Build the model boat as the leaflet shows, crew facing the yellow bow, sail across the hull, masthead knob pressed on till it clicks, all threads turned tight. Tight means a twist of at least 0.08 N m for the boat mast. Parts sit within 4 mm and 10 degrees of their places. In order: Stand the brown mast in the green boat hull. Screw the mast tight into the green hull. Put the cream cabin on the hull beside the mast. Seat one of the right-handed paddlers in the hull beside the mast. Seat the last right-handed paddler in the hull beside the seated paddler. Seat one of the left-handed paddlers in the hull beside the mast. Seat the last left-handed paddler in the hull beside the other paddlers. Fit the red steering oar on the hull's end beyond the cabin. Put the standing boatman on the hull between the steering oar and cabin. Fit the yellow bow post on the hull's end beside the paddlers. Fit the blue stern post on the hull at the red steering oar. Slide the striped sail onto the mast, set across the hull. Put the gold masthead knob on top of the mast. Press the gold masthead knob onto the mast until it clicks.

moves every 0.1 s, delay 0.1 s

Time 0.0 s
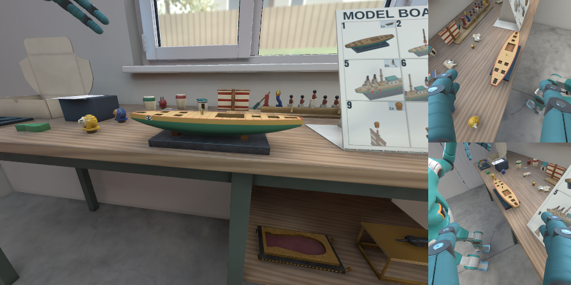C521 R578471287422551536550516585126t500425646i512574647m488574647e630484205 L445470331573567516518504402126t500575645i512426647m488426647e372482277 E534521

hold
R500498500 L500498500
R500492500e499494501 L500493500e504503508
R500485500e498488501 L500486500e507501512
R500479500501500500500e497482500 L500480500501500500500e507494511
R500475499e497478500 L499476499e506488511
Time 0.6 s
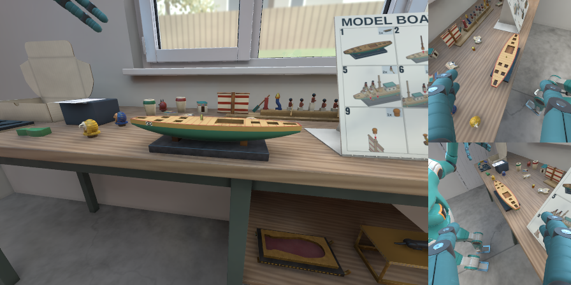C521 R578470286422550536550515585126t500425646i512574647m488574647e629485205 L444469331573566516518505402126t500575645i512426647m488426647e373487281 E534521

R499471499500500499500e498474502 L499471499e506484512
R499472500500500499500e497474502 L500472500500500499500e505482511
R500476500e497476500 L500476500e503483506
R500480499e496479498 L500480500e502483503
R500478499e496478498 L500478499501500500500e503482504
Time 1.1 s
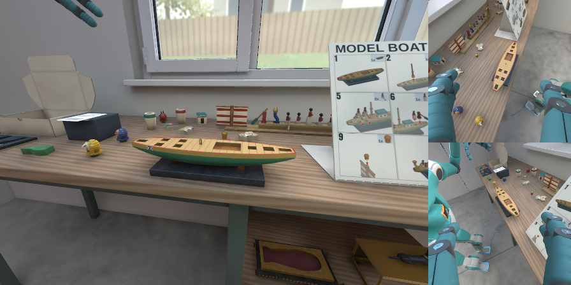C521 R576468284422551537550515586126t500425646i512574647m488574647e627484204 L443468329574565516518505402126t500575645i512426647m488426647e375490284 E534521

R500477500501500500500e495476499 L499477499e503482504
R500479500e494476498 L499478500e502481502
R499479500e493476497 L500479500e502481501
R499477499e492474497 L500478499e502480501
R500478500e491475497 L500479500e501480501
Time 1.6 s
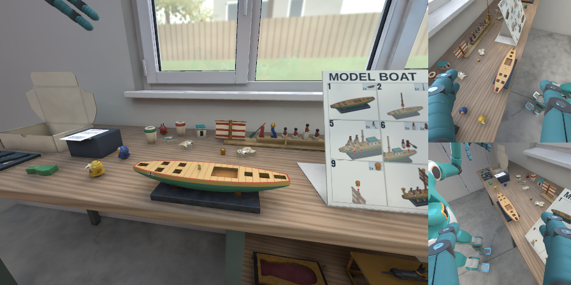C521 R575470283422550537549514586126t500425646i512574647m488574647e622486202 L442471327574565517517505402126t500575645i512426647m488426647e375495284 E534521

R500482501e490477498 L500481500e501480500
R501488501499500500500e488481497 L500486501e501483499
R501495501e487486497 L501492502499500501500e501487498
R501502502498500501500 L502499502498500501500e502494500
R501506502 L501503502
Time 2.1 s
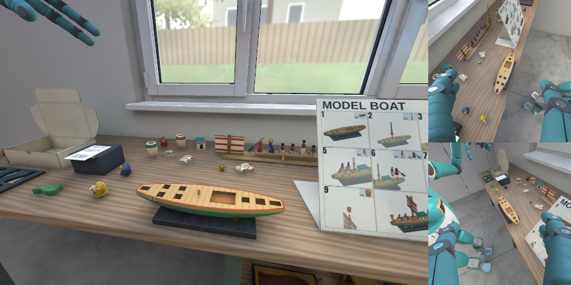C521 R575479282421550536549515586126t500425646i512574647m488574647e616491200 L442478327573566515517504402126t500575645i512426647m488426647e375501283 E534521

L500502501
hold
hold
R508498491498502495500t500503500i500497500m500497500 L502496496500502496500e497500495
R518499481494505490500t500512500i500489500m500489500 L504493492500504491500e495504490
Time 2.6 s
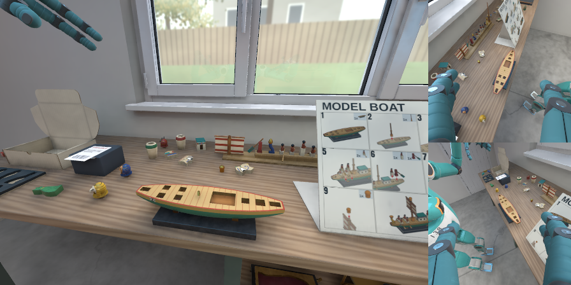C521 R577479281423553536551516585126t500426646i512573647m488573647e616490198 L442478327575565514516503401126t500575645i512426647m488426647e375501282 E534521

R528500470491508485500i500488500m500488500 L506490486499506485500e501514491
R535503463488511482500t500510499i500489499m500489499 L508489483499508481500e509526494
R538501459488512480500t500507499i500490499m500490499 L509486482500509478500
R539503459488513480500t500506500i500489500m500489500 L509487482500508478500
R539503459490514480500t500506500i500488500m500488500 L510487482500507478500
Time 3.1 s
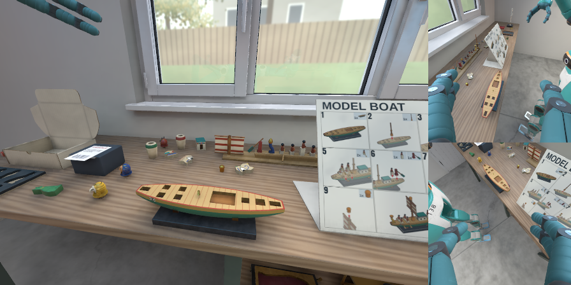C521 R596481262453581535571512569097t500441645i512555646m488555646e622475180 L447471318594535503503499400126t500575645i512426647m488426647e380514279 E534521

R539504459491514479500t500506500i500487500m500487500 L510488483501507479500
R538504459492515479500t500507500i500488500m500488500 L507491487501505484500
R537504461493515479500t500508500i500488500m500488500 L504495492500503490500
R536503462494514480500t500509500i500488500m500488500 L502497496
R534504464496514482500t500509500i500488500m500488500
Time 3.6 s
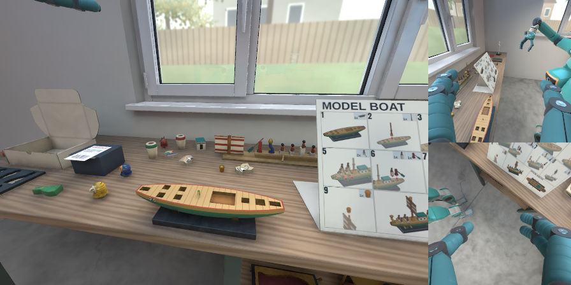C521 R618484240497596529588489546069t500452646i512537647m488537647e618461156 L450466312599511495495500400126t500575645i512426647m488426647e388524277 E534521

R529503470498512484500t500509500i500488500m500488500 L500500500500500500500
R522503477499509487500t500509500i500495500m500495500e485483475
R518502481499507489500t500512500i500495500m500495500e494506486
R518503481499507490500t500512500i500496500m500496500e499520491
R522505476499509488500t500512500
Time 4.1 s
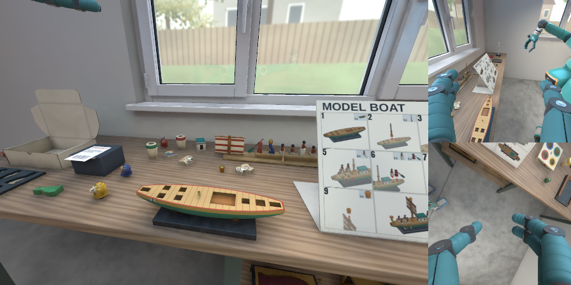C521 R631486227525594525589468531042t500467646i512526647m488526647e612457142 L451467312599511495495500400126t500575645i512426647m488426647e388525276 E534521

R530505468501512483500t500506499i500493499m500493499 L500499499
R532505466501513482500t500502500i500499500m500499500
R524503473501510486500t500506498i500496499m500496499e493523486
R514501485500506492500t500502500i500502500m500502500e495509491
R506501495500503496500e498503497
